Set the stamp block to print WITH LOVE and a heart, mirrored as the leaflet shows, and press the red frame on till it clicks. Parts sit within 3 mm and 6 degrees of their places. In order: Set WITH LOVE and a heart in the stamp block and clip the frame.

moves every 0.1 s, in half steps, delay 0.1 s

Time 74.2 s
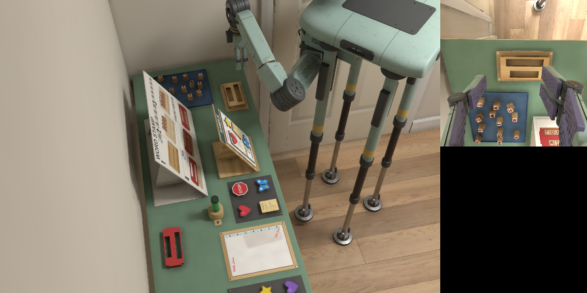C551 R503830626500600500518500402074e544811557

R505500483 B505498496
R503500484e515498495 B504498496
R502500488 B504498497
R502500490498498500500 B503499498
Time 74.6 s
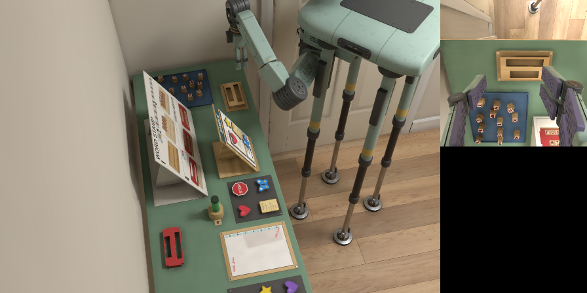C551 R503830626500600501518501402074e546811558

R501500492 B503499499
R501500494 B502499499
hold
hold
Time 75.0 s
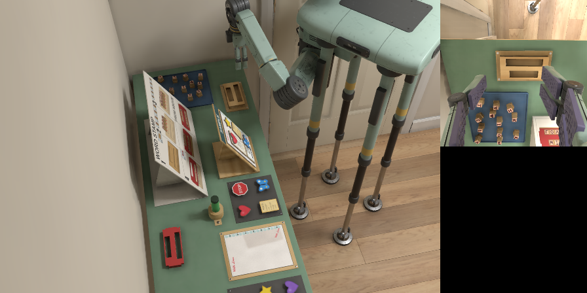C551 R503830626500600500518500402074e546811559

R500500498
hold
hold
R485504493500486500460e516480499
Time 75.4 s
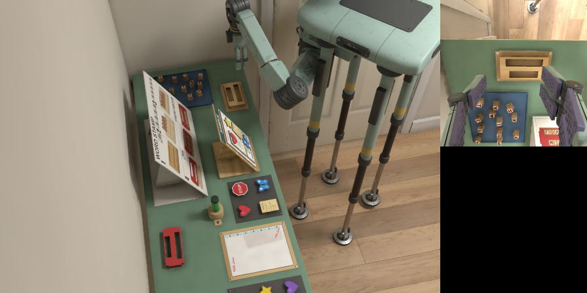C551 R503830626500600500518500402074e546811559

R468510486500468500460e533456500
R451514479500448500460e546430506
R441516477500434500460e532434512
R437518476500426502460
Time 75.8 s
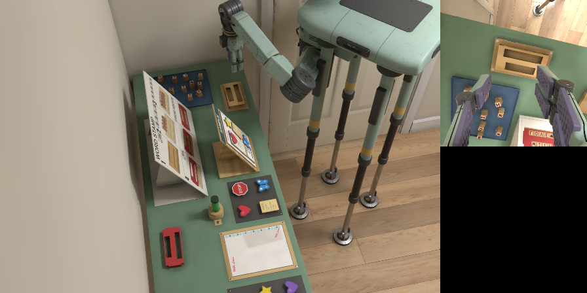C551 R494832622501600500550499414052e553799561

R435518478502424502500e488486510
R435518478502422502500e476502508
R435518478500422502500e472502509
R435518480498422502500e471494513
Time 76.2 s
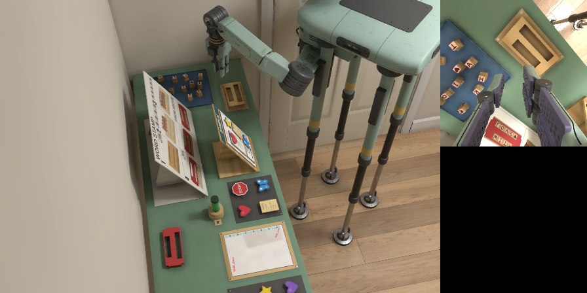C551 R480836617501600501588500453021e549798563

R434518482500422502500e467498514
R434520484500422502500
R434520484500422502500
R432518485500422502500e460502519
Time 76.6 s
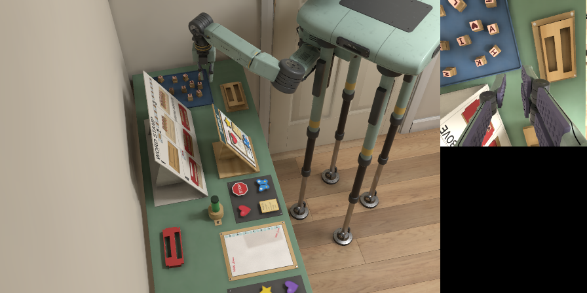C551 R467840613501600500600499508021e542796566

R433518487500424502500
R433522489500422500500
R432520491498422502500
R432520495498422502500
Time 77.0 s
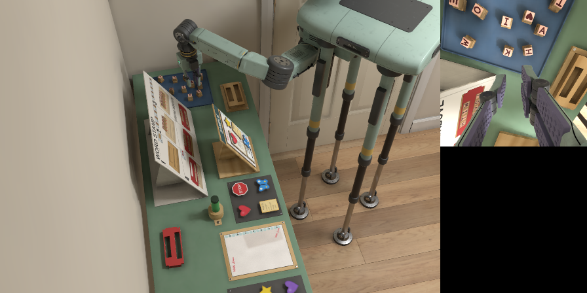C551 R453844610501600500580499560021e533796571

R434520496500424502500
R431520497500424502500
R433520500500424502500
R438526503500434502500
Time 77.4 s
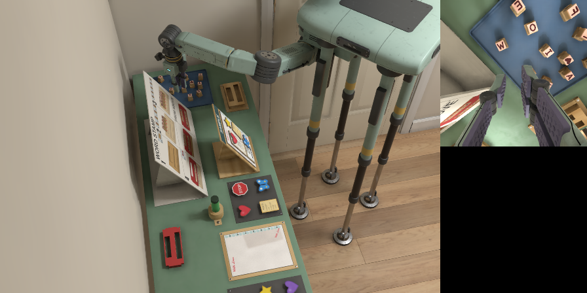C551 R439849609501600500537499593021e523797579

R447530502500446502500
R463532501500466502500
R480526500500484502500
R492516500
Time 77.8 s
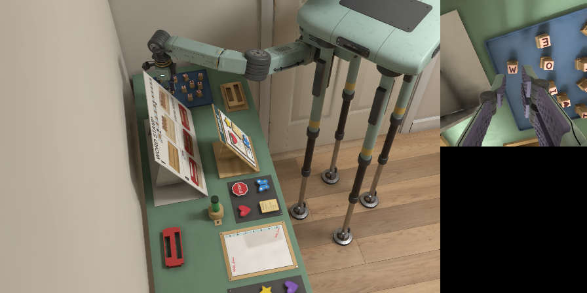C551 R430855609500600500510499599021e517800583

hold
hold
hold
R502506498
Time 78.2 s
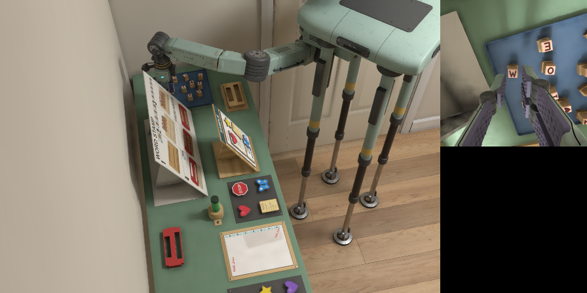C551 R430855610500600500510500599021e517800583

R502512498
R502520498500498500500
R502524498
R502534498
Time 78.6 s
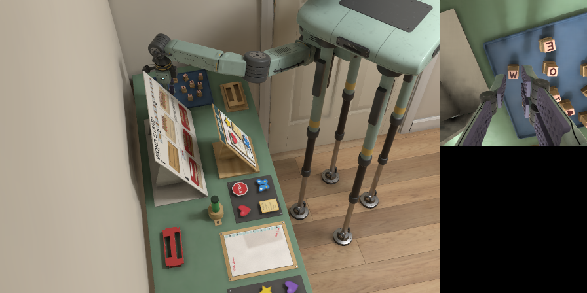C551 R431859609500600500509500600021e517801582

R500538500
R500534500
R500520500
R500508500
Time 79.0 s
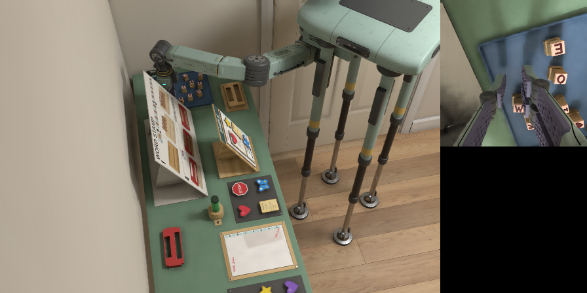C551 R431865609500600500509500600021e517804580

hold
hold
R500486500
R504472501
R514464503
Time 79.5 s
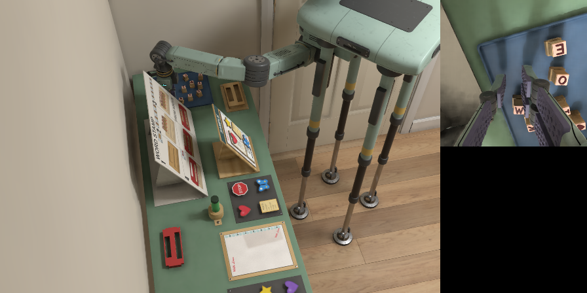C551 R431864609500600500509500600021e517803581

R526468501498502500500
R540478503500504500500
R546494503500504498500
R538504503
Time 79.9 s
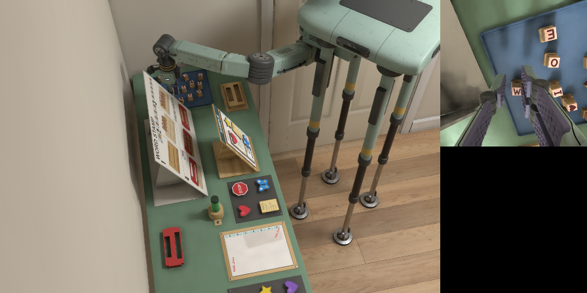C551 R437858610499600500511500599021e523799577

R524506502e515510483
R512504502e506514489
hold
R500500500500500500500
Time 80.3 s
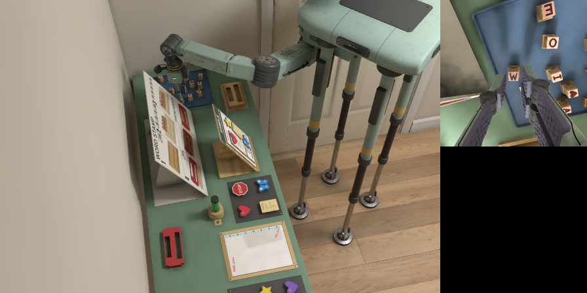C551 R442859610500600500512500599021e525801575

hold
R500502498
R500510498
R500518500
R500526500
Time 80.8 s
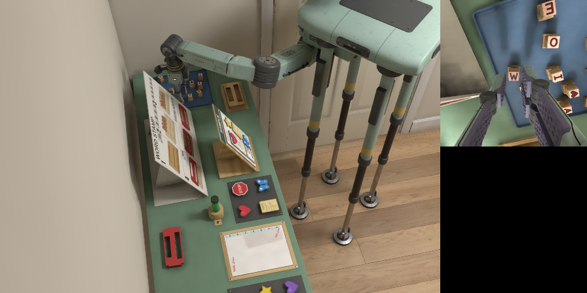C551 R442861610500600500512500599021e525801575

R500528500
R500522500
R500512500
R500504500
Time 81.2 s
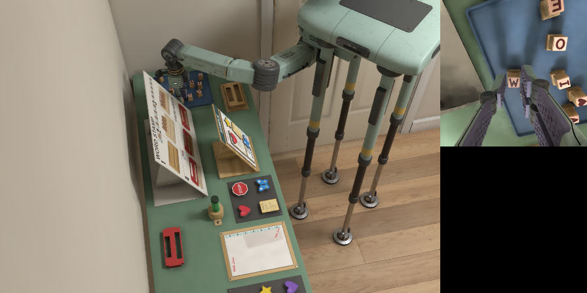C551 R442865610500600500512500599021e525803574

hold
hold
R500500500500500500488
hold
hold
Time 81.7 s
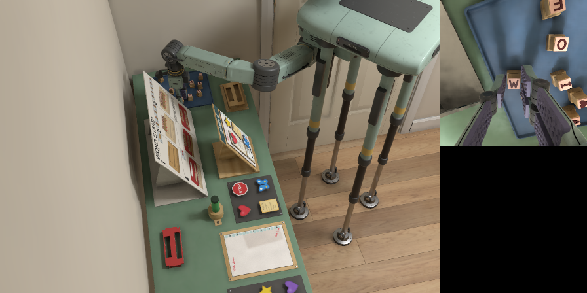C551 R442866610500600500512500599016e525804574

hold
hold
hold
R500490500500500500504
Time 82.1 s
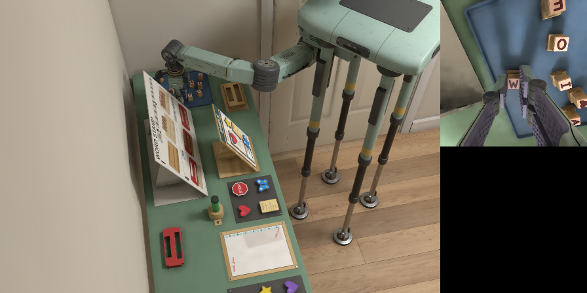C551 R442866610500600500512500599015e525804574

R500472500
R504446501
R513424505500498500500
R539422511500492500500e526474493
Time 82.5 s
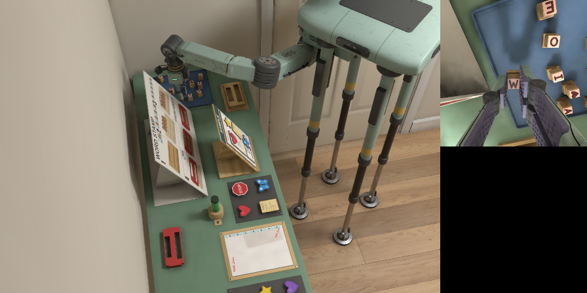C551 R443856610500600500511500599015e526799575

R572434520500486498500e543484476
R601460525500482498500e556504460
R620480531500480498500e568510454
R624494531500480498500e573504459
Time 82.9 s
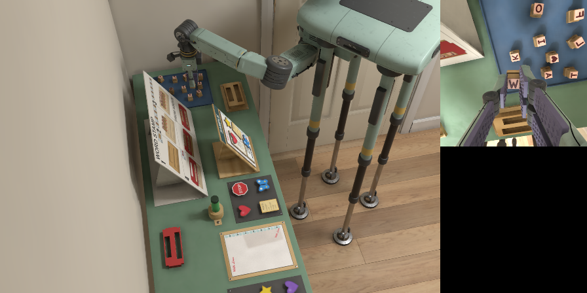C551 R462846616499600500499500600015e538798568

R620500531501480496500e566510463
R609502528503480496500e551524469
R589504525503482496500
R566504518500486498500
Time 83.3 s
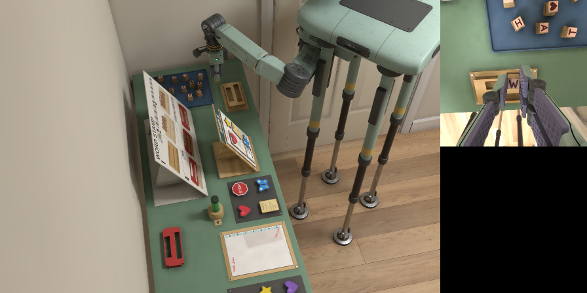C551 R484846622499600500486500599015e550800561

R546504513
R527504507
R512502502
hold
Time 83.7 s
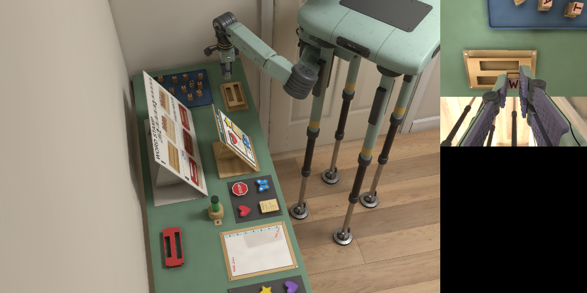C551 R491846623500600500483500598015e554800560

hold
hold
R500516500
R500532500
R500546500
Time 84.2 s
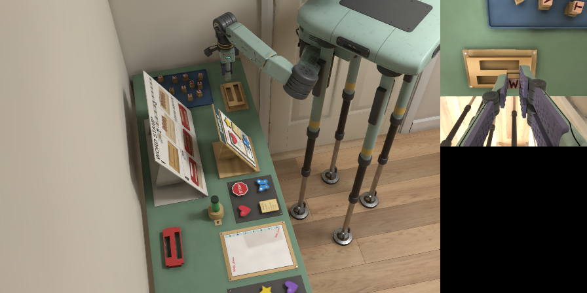C551 R491848623500600500483500598015e554801560

R502552500
R500544500500498500500
R500534500
R500518500
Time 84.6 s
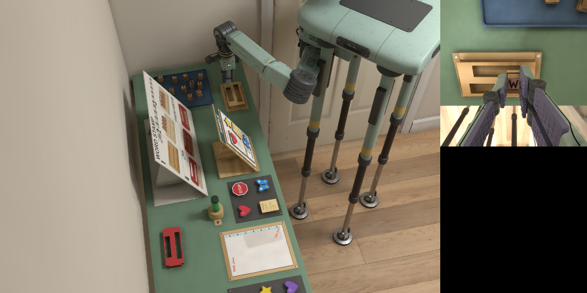C551 R491858623500600500482500598015e553805559

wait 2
R500500500
hold
R500504500
R500508500
